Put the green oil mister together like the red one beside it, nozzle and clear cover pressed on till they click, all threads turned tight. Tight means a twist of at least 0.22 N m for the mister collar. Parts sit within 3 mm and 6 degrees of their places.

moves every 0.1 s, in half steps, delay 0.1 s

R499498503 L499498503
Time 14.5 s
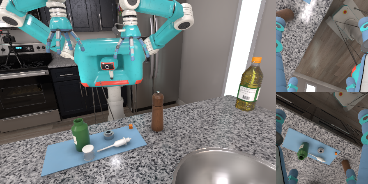C522 R420518419500600501600500508126t500427623i572500623m500572623r428500623e355477448 L493526423500600500400500491126t500573623i573500623m500427623r427500623e555487456

B504500506
B513500520
R502498496 L502498499 B525501539
B533502554
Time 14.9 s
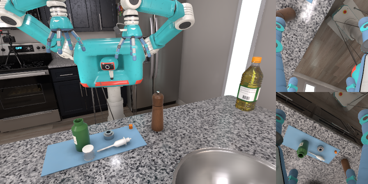C522 R424518415500600500599500512126t500427623i572500623m500572623r428500623e357477443 L496526422500600499401500487126t500573623i573500623m500427623r427500623e556487455

B535502559
B533503551
L498496504 B525505529
B513507503
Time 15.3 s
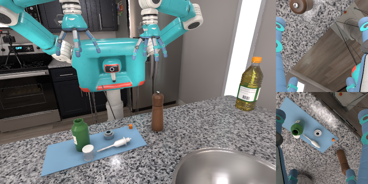C522 R443518398499600501596500528126t500427623i572500623m500572623r428500623e373477413 L513526416500600500404500471126t500573623i573500623m500427623r427500623e567487461

R495496507 L496496505
hold
hold
hold
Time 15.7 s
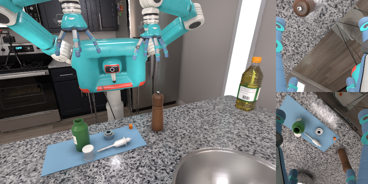C522 R444518395500600500596500529126t500427623i572500623m500572623r428500623e374477409 L514526414500600500405500470126t500573623i573500623m500427623r427500623e568487458

hold
hold
L497496506
hold
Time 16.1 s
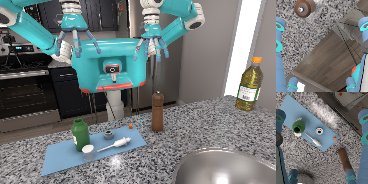C522 R444518395500600501596500529126t500427623i572500623m500572623r428500623e374477409 L514526413500600500404500470126t500573623i573500623m500427623r427500623e568487458

hold
B500500500
Ri503500499r497500499
Ri510500495r490500495
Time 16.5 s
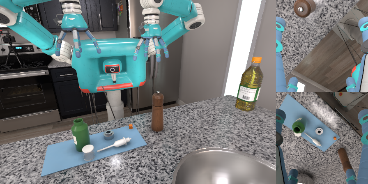C522 R444518394500600501596500529126t500427623i572500623m500572623r428500623e374477409 L514526413500600500404500470126t500573623i573500623m500427623r427500623e568487458

Ri512500494r488500494
Ri518500489r482500489
Ri514500490r486500490
hold
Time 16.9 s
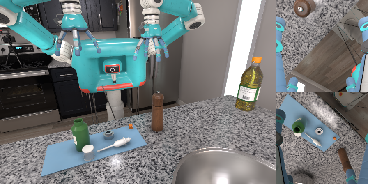C522 R444518395500600501596500529126t500427623i585500617m500572623r415500617e374477409 L514526413500600500404500470126t500573623i573500623m500427623r427500623e568487458

Ri504500496r496500496
Ri505500496r495500496
Rt500503500m500498500 Lt500497500i497500500m500503500r503500500
R509510495500510500500t500511500m500489500 L504504502496492505500t500489500i489500500m500511500r511500500
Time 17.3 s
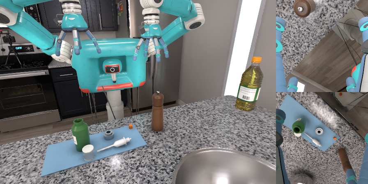C522 R444518395500600501596500529126t500428623i593500612m500572623r407500612e374477409 L514526413500600500404500470126t500573623i573500623m500427623r427500623e568487458

R521528488500522500500t500512500m500488500 L509514504489484513500t500488500i488500500m500512500r512500500
R535552477500534500500t500510500m500490500 L516526504484474521500t500490500i489500500m500511500r511500500
R548568470500544500500t500507499m500490499 L521536504480468525500t500493500i496500500m500504500r504500500
R550578467500548500500t500505500m500489500 L521542504478464531500i496500500m500504500r504500500
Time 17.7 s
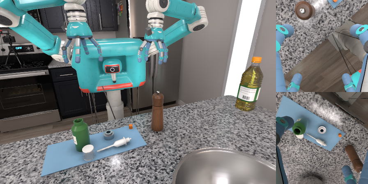C522 R450527391500600501600500510105t500441623i596500609m500559624r404500609e378479407 L516531413490599490411487457105t500559623i559500623m500441623r441500623e574489462

R550580467499548498500t500505500m500489500e551522480 L521542504480464534500t500498502i487500501m500513501r513500501
R550580467497548499500t500506500m500488500 L522542506483464535500t500506500i499500500m500501500r501500500
R550578467500548500500t500507500m500489500 L522544506484466537500t500499499i501500499m500499499r499500499
R550578467500548500500t500508500m500488500 L521544504485468538500t500484499i478500498m500522498r522500498
